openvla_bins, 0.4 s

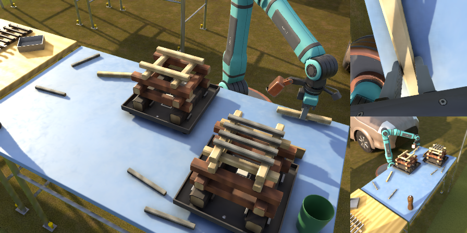R 519 -9 1218, 1 73 68, -36 64 -68, 21. Base. Camera 849, -1 -73 -68

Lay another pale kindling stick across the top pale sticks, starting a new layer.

72 90 104 128 96 98 2 128 128 128
